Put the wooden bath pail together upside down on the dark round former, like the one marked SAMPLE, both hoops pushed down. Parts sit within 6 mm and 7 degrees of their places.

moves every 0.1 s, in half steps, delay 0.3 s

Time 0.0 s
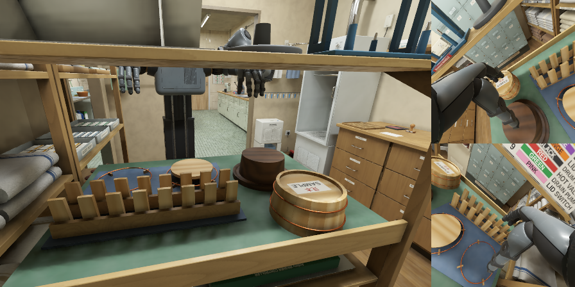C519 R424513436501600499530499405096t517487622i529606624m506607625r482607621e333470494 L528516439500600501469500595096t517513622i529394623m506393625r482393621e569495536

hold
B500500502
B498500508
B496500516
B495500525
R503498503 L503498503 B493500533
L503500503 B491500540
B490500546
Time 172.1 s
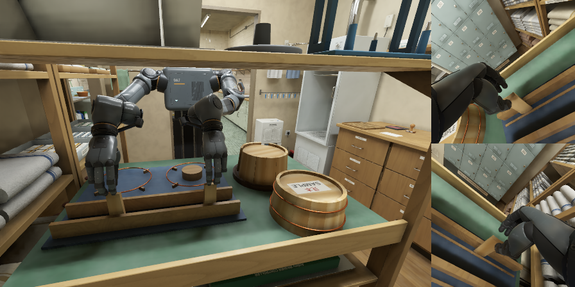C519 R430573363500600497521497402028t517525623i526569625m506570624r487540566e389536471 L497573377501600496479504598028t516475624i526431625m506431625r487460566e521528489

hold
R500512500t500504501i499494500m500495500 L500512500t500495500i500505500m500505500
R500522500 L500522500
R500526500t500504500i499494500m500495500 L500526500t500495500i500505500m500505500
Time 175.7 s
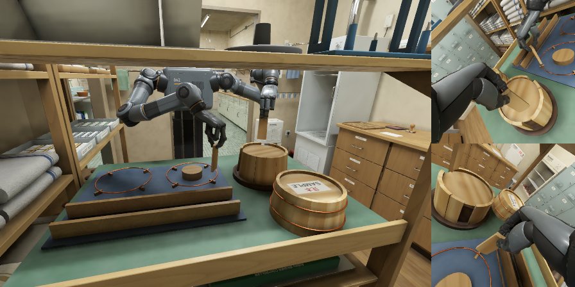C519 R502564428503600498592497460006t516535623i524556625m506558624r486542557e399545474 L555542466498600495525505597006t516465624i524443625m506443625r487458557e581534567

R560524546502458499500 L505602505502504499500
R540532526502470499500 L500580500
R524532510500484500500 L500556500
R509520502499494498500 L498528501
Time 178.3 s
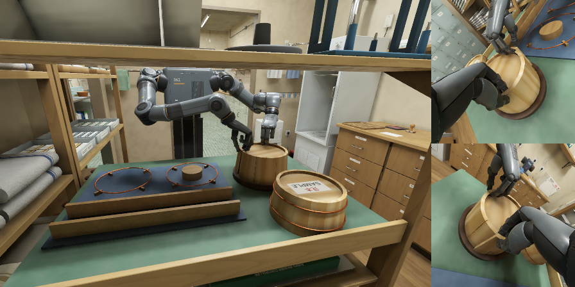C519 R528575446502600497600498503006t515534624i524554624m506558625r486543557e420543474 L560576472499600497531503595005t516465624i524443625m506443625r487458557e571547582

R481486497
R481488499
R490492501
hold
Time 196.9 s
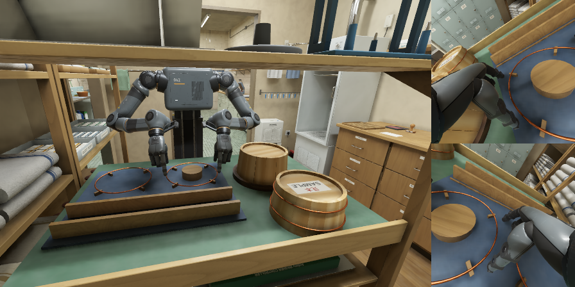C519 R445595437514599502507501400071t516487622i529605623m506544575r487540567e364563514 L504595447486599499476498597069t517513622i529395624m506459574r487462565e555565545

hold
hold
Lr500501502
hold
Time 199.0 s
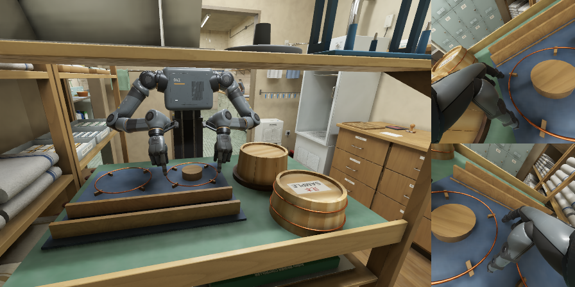C519 R445595437514599502507501400066t516487622i529602624m506536572r488533568e364563514 L504595447486599499476498597067t517513622i529395624m506464572r488467568e555565545

R502536499 L496536501
R504522501 L496522499
R507510502 L494512500
R511502501i500498501 L489502499
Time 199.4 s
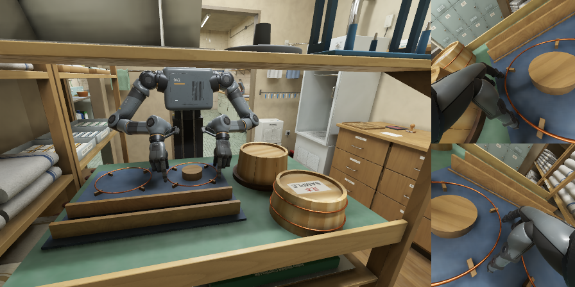C519 R445602437513599504506503400066t516487622i529602624m506536572r488533568e365564515 L503603448487599498474498597067t517513622i529395624m506464572r488467568e554567547

R513500503i500497501 L487500497i500498499
R515502502 L484500496i500497499
R518502503t502502501i500499500 L482500497t501498501
R518500505t504502501i500498501 L483500498t504498501
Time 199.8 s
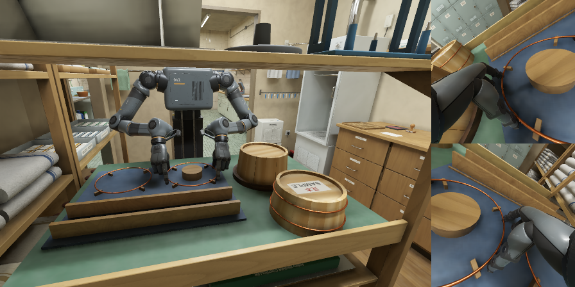C519 R446604438512599503505502400066t516487622i529603625m506536572r488533568e366565516 L502605447487599498474499597067t516513622i529395624m506464572r488467568e553567547

R516498506t507501501i500497501 L485496500t507499501
R516486504t508501501i500497501 L489486499i500502501
R518474503i500498501 L491472498t508499501i500504502
R518456505t508501501i500498501 L491454498499504502500i499507502e509490487
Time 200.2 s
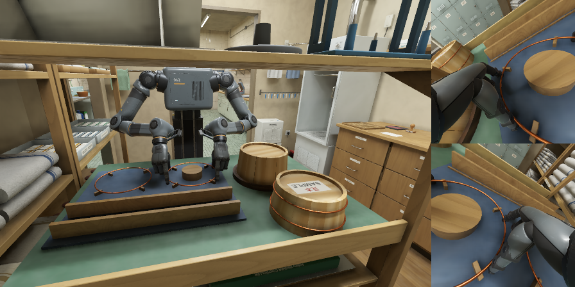C519 R447604437512599503504502400068t514486621i529604624m506536572r488533568e367566515 L501605447488599498473499596070t513514621i529391622m506464572r488467568e552568546

R519440507499498498500 L494440500e512488484
R523422508499502496500 L497424497499508504500e515484479
R526408511500506494500 L500408494498510507500e518480474
R531400514502506493500e525496462 L506400492498512507500
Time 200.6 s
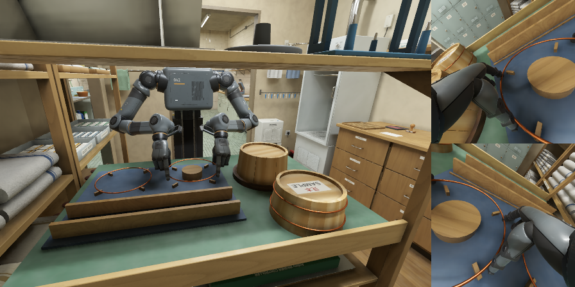C519 R448600437512599503504503400069t515485621i529605624m506536572r488533568e368565514 L502600447487599498473498596070t514515621i529393623m506464572r488467568e553567545

R537404515500506494500e535496453 L513404494500512506500
R561422516500508494500 L536422496500512506500
R586444520500508494500 L562444498500514506500
R605468521500508494500 L581470500500514506500
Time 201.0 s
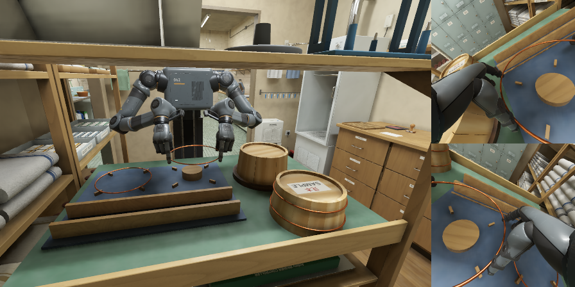C519 R451579439515599502499502400069t515484621i529604624m506536572r488533568e370564509 L506580445484599498479499598070t514516621i529395623m506464572r488467568e557562542

R612486521500508494500 L589488500500512506500
R614496521500508494500 L589498500500512506500
R612498521500508494500e590496471 L587500501500512506500
R612498521500508492500e589492476 L589500500499512504500
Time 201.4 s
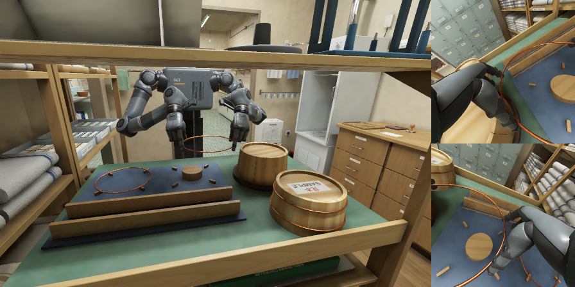C519 R468570442519598501492502400070t515484621i529604624m506536572r488533568e384566499 L522570445480598500486498599070t514516621i529394623m506464572r488467568e565557544

R614496521500508492500e589488477 L589500500499512504500
R614498521500508492500e580472466 L590500502500512506500
R613498519498508494500e569452450 L590500502500512506500
R611498519498508494500e570438445 L587500501499512504500
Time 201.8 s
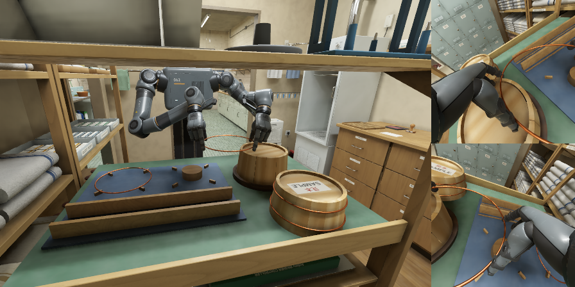C519 R489570446523597499485503401070t515484621i529604624m506536572r488533568e402566493 L544570445476597501494497600070t514516621i529394623m506464572r488467568e570552552

R607496518500508492500e570434454 L583502500499512504500
R596496517500508492500e567438463 L573502501499510504500
R581500515500506494500e559444473 L559504502499508504500
R561504510e544454480 L538508502501508502500
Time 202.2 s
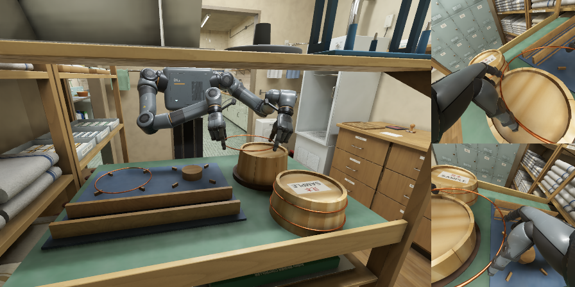C519 R511570450526596496478502402070t515484620i529604624m506536572r488533568e417557484 L565570445472596503501497600070t514515621i529394623m506464572r488467568e574548554

R541506507499502496500e529464486 L519512501
R524504504e517480493 L500510500
R513500503501500498500e510490499 L490504501
hold
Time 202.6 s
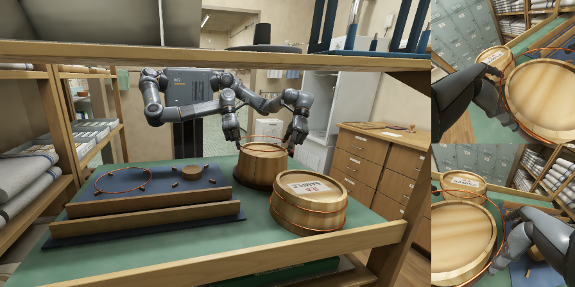C519 R525571452528596495474502403070t515484620i529604624m506536572r488533568e428546478 L579571445470595504506497600070t515515621i529394623m506464572r488467568e576545552

hold
R508504500 L485512500501502502500
R508512500502500499500 L485520498501502504500
R506516500502500501500 L483524498
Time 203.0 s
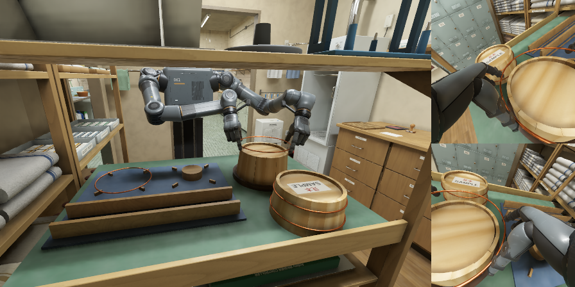C519 R526572452529596495474503404070t515484620i529604624m506536572r488533568e429543477 L580572445471595505506497600070t515515621i529394623m506464572r488467568e576544551

R506516500 L484524500501502502500
R509518502 L486524502501502502500
R509520502 L485526500
R509528502 L485532500
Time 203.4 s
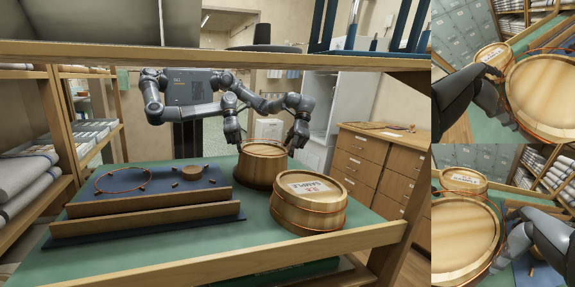C519 R526575452528596495473503404070t515484620i529604624m506536572r488533568e429544478 L579576444469595505506496600070t515515621i529394623m506464572r488467568e575545551

R509536502 L485540500
R509544502 L485548500
R509548502e504508505 L485554500
R509552502 L486556502
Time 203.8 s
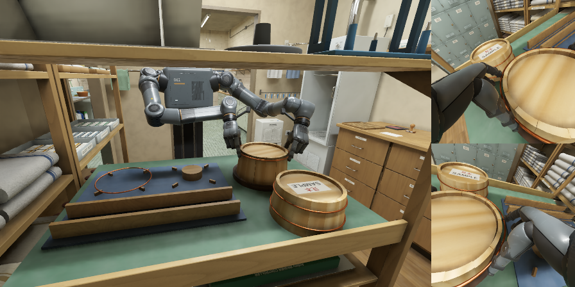C519 R526581452528596495473503404070t515484620i529604624m506536572r488533568e428546479 L579581444469595506506496600070t515515621i529394623m506464572r488467568e574547551

R509548502 L487554499
R509536502 L487542499
R509524502 L485528500
R509514504 L486520502
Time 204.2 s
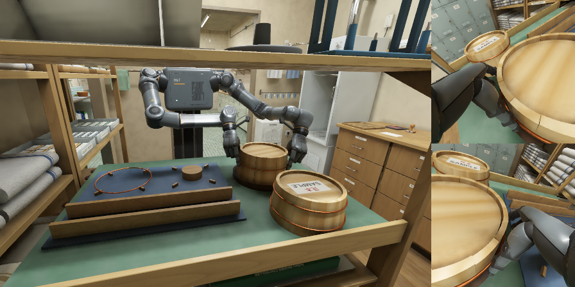C519 R526592452528596495473503404070t515484620i529604624m506536572r488533568e428548480 L579592444469595506506496600070t515515621i529394623m506464572r488467568e572550551

R509510502 L486516502
R511508501 L487514499
R509508502 L485512500
L485508500
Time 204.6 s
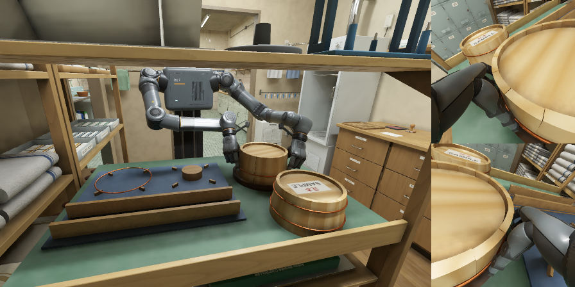C519 R526597452528596495473503404070t515484620i529604624m506536572r488533568e428550482 L579598444469595506506496600070t515515621i529394623m506464572r488467568e570552551

hold
hold
hold
R501496504 L494502500
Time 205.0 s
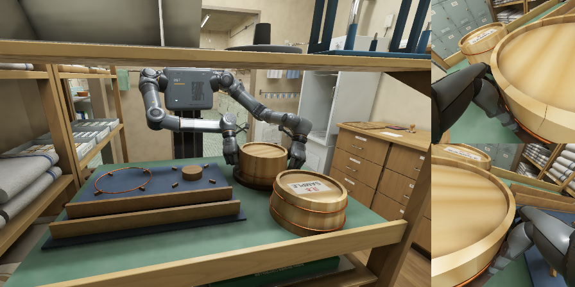C519 R526599452528596495473503404070t515484621i529604624m506536572r488533568e428551482 L579600444469595506506496600070t515516621i529394623m506464572r488467568e570553550

R495496504 L502502499
R488494503t501504502i500503499 L508498498
R485488504t499506502i501505498 L512490499t501496501
R488474501t496507502 L508472500t499494502i500503501
R496458499t498501500i500501499e499484488 L504454499t496495501i499503501
R500430500t500498499e503476482 L500426500t498500500i500502501
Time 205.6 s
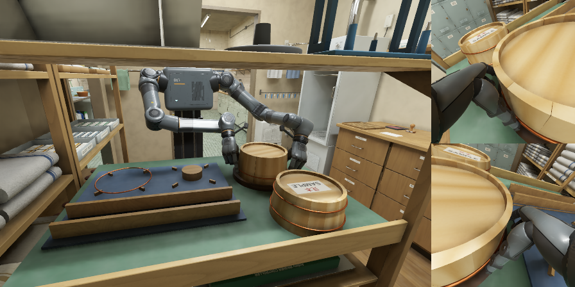C519 R525598452529596495474503403068t519486621i529603624m506536572r488533568e426551482 L580600444468595506507496600068t518515621i529397624m506464572r488467568e570552549

R498408501i500501500e505472480 L498400499t499502499i500500501
R490390501501500502500e499452465 L489382499t500503499i500498500
R473388501t500499500e486428450 L474382497t501502499i501495498
R429426507501502504500t500499500e447452459 L428422489
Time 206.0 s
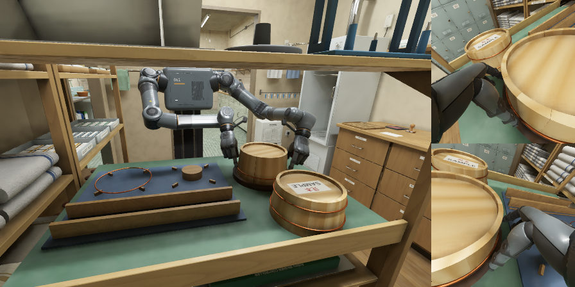C519 R523589453529596495474503404064t516489622i529604624m506536572r488533568e425549479 L582590444469595506507496600061t516509623i528400625m506464572r488467568e572549550

R387470512e407492480 L385468480500502500500i500495499
R367494516503504503500e389514495 L363494478499504498500i500501500
R366498516502504506500e383512505 L359496477t500499501i500502501
R367500516502502506500e382508516 L361498478499502498500i500499500
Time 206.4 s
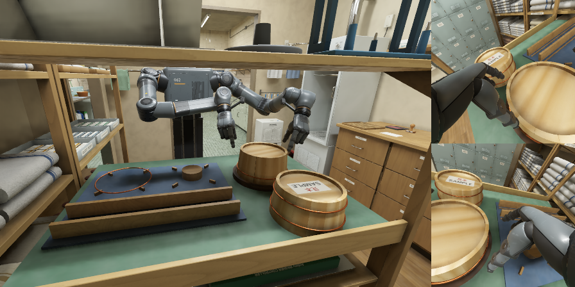C519 R516568453528596495473503404067t517488622i529606623m506536572r488533568e420538471 L575568443469595505506497600066t517512622i529396624m506464572r488467568e576544549

R369500515502502506500e376500526 L364498480499502498500t500500501i500496499
R366500510502504506500e373492535 L364498480499504498500t500501500
R371500505502504506500e378496552 L367496478
R397500502e412536572 L391498482499502498500
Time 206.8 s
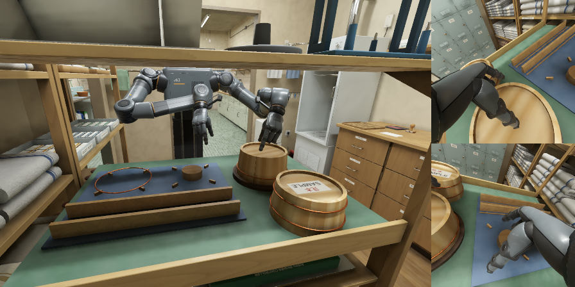C519 R488567457526597495471503404068t517487622i529606623m506536572r488533568e395540472 L545567438471595506508496600065t517512622i529397625m506464572r488467568e572548544

R427500497e464598601 L422500488499502498500
R441502496501502504500e503632624 L438500492
R440502494499504504500e529626635 L440500492498502499500
R418500487e557620663 L416500488
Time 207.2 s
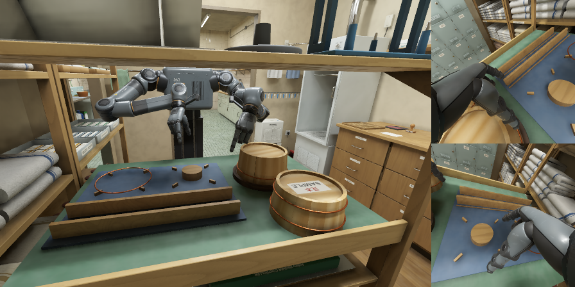C519 R462566458523597496469503405068t517487622i529606623m506536572r488533568e370542483 L518567433473596507510496599067t517513622i529394624m506464572r488467568e565552533

R386500479499504504500e595610685 L385500480499504496500
R365504471500506506500e609576661 L366500479499504496500
R364508465498506509500e582536602 L361500478499504496500
R369508461498506509500e531510545 L363502478499504496500
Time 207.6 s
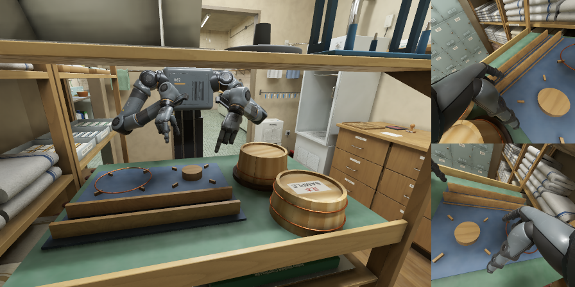C519 R448566456522597496469503405068t517487622i529606623m506536572r488533568e376569512 L503567431474596506511497599067t517513622i529394624m506464572r488467568e559553526

R372506457500506506500e490498509 L363502478496504495500
R373508452500504506500 L361506478496504495500
R375514452500504506500 L362512480497506497500
R386536457500504506500 L372534481497506497500e432458450
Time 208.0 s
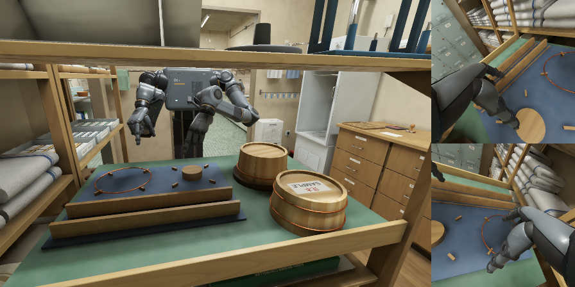C519 R419567450519598496466503406068t517487622i529606623m506536572r488533568e392579536 L474567426477597507514496599067t517513622i529394624m506464572r488467568e544553511

R401564463499504504500 L389564483498506494500e445454457
R424584473499504504500 L422588486496504495500e447484481
R452594484499504504500 L450600493497504497500e455512504
R475584492 L476590496498504499500e472520510
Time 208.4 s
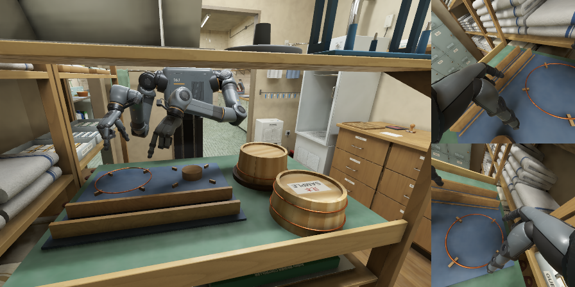C519 R393571440516599497463503407068t517487622i529606623m506536572r488533568e386578535 L444571422482598506518497598068t517513622i529394624m506464572r488467568e526547499

R489566499501502502500 L491570498e484518511
R496540501 L500542500498502501500
R500516500
L501504502500500500500
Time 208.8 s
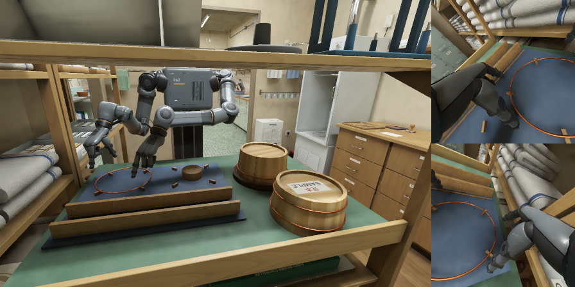C519 R381589436514599497461502408068t517487622i529606623m506536572r488533568e384577542 L432590420486599505522498598068t517513622i529394624m506464572r488467568e516546497

hold
L500500500
hold
R499510502 L504504499
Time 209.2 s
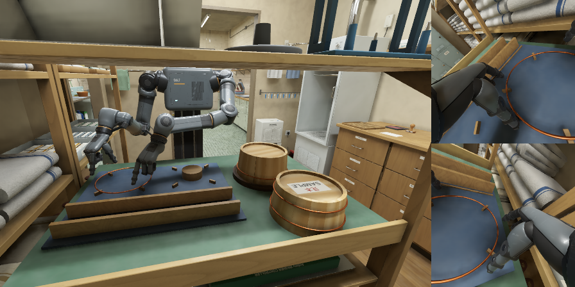C519 R381594436513599497461502408068t517487622i529606623m506536572r488533568e385578544 L431595420486599505522498597068t517513622i529394624m506464572r488467568e515547498

R493534504 L510524497499498498500
R491552505 L513542496
R496550501 L508542498
R502536499 L500532500
R506520498 L496520501
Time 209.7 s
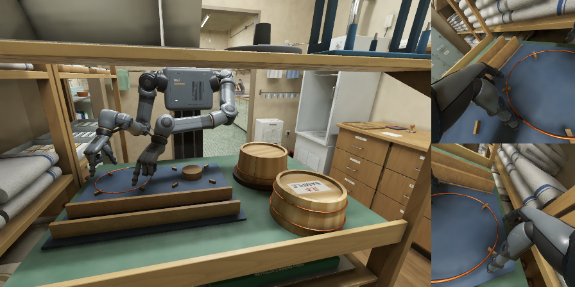C519 R380595436513599497461502408068t517487622i529606623m506536572r488533568e385578545 L432596419486599505522498598068t517513622i529394624m506464572r488467568e515548499

R508506498499500502500 L495508504
R510502497i500499500 L489502505
R513500496500500500500i500497501 L487500506i500501500
R515500496t500501500e493498496 L485500504i500502501
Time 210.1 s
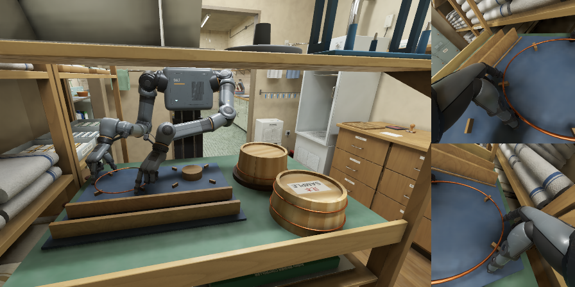C519 R380605436513599497461503408068t517487622i529606623m506536572r488533568e387578548 L433605419487599505521498598068t517513622i529394624m506464572r488467568e513550500

R517500495e483496498 L483500505i500503501
R515500496t502502501e481494499 L483498507t503497501
R515496496t504500500e483494498 L486494508501502502500t505497501
R515484496t506498500e486496495 L485482506t508497501
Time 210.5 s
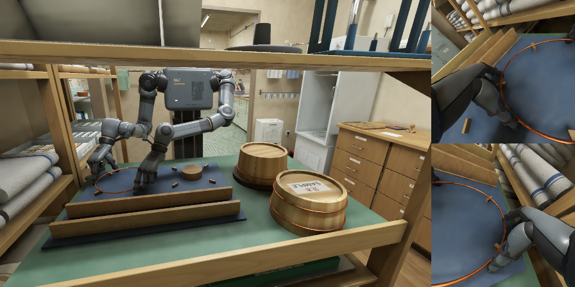C519 R381605436512599497460502408068t516486622i529606623m506536572r488533568e387578547 L432605420487599504521498598069t516514621i529394623m506464572r488467568e512550500

R515468496t508498500 L487466506t508497502
R520452497 L489448507
R531442493499494498500t507500500 L504438505
R559442488 L532440502501502502500
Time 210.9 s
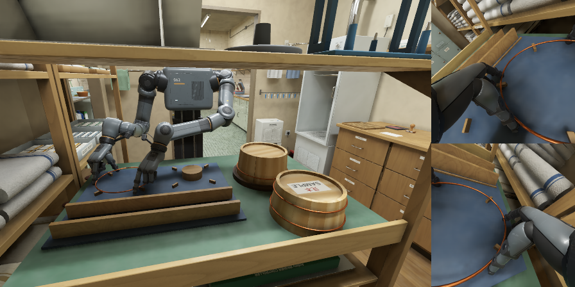C519 R382604436512599497459502409070t515485621i529607623m506536572r488533568e383577547 L432604420487599504519498598071t514516620i529394623m506464572r488467568e512550500

R585448485499494496500 L555448497501500504500e558490499
R599456483499494496500 L569456495501500504500e565492503
R603460482499494496500 L576458496501500504500e564492507
R603462482499494496500 L576460496501500504500
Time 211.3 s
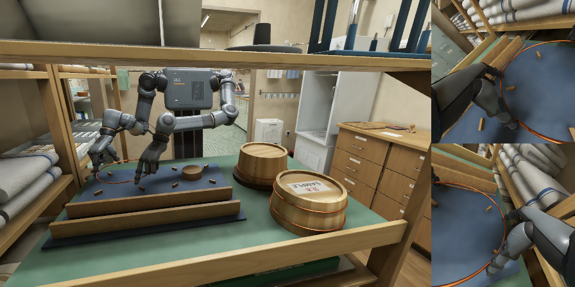C519 R386593435512599497460502408072t517483620i529606623m506536572r488533568e383577543 L436593419487599504519498598070t515515621i529394623m506464572r488467568e518548499

R601462483499494496500 L574460496
R603462484499494496500e527500447 L574462496501500504500
R605464488497494497500e514494444 L576464498
R605466490499494496500e514492444 L577466502
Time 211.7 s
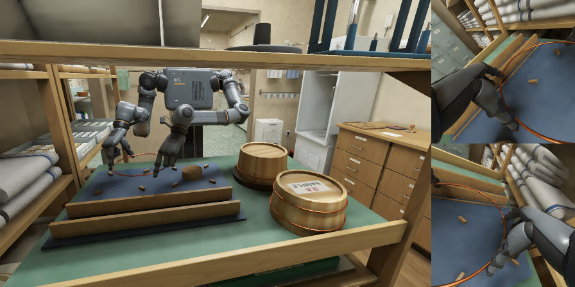C519 R405585431514599497462502408072t517483620i529606623m506536572r488533568e389578534 L455585417485599504517499599070t515515621i529394623m506464572r488467568e533546501

R606470494499494496500e529494448 L578468505501500502500
R608472499499494496500e522490446 L579472509501500504500
R607476504499494496500e519488449 L580476513501500504500
R607478506499494496500e526486451 L579478516
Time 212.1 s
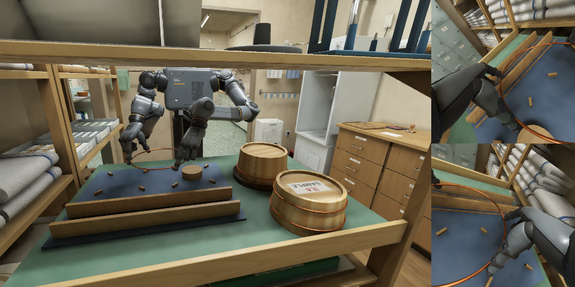C519 R424578429515599496463502407072t517483620i529606623m506536572r488533568e393578523 L474577415484599504516499599070t516515621i529393623m506464572r488467568e546544505

R607480510499494496500e525484449 L580482519501500504500
R606484514499494496500e531486456 L579484524
R607488518499494496500t500503501e531484456 L580488528
R608490522499494496500t499503501e527480453 L579492530502500501500
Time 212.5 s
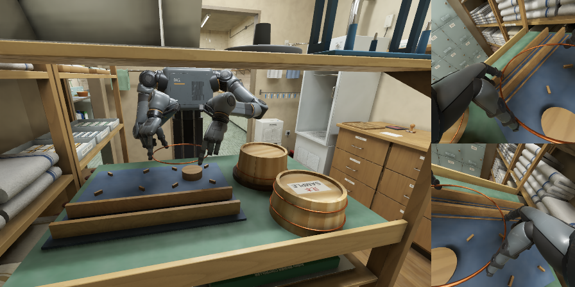C519 R444573429517598496465502406072t517482620i529606623m506536572r488533568e397576513 L495572417482598504514499599070t515515621i529393623m506464572r488467568e558541513

R605492527499494496500e526476451 L578494534503500503500
R604496530501492496500t502502501e526472451 L578496534501500504500
R604498531t506501501e531470454 L579498536
R604496531499492496500t508501501e532466450 L579498536501502502500
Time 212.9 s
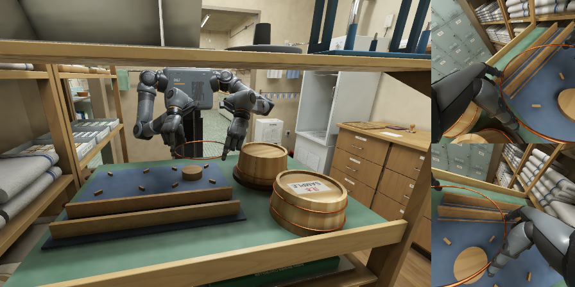C519 R465571432518598495467501406072t514483619i529607623m506536572r488533568e403572504 L515570421480598504512498599070t516515621i529393623m506464572r488467568e568539523

R603496534499492496500e532458443 L579500538501500504500
R602498532499492496500e535450440 L577500537
R602498532499492496500t502502501e542444443 L577500537
R603496534501492496500t503502501e550440449 L577500537503500503500
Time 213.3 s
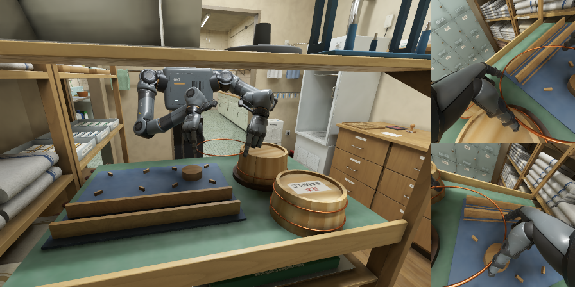C519 R484570438520598495468502405072t514483619i529607623m506536572r488533568e408566494 L535569428479598504510498599071t516516621i529393623m506464572r488467568e577535536

R603496534t504502501e556436454 L577502537
R600496533499492496500t507502501e559432459 L576500535501500502500
R596496532499492496500t508502501e561430466 L572502534501500502500
R585496529e558434476 L560502531
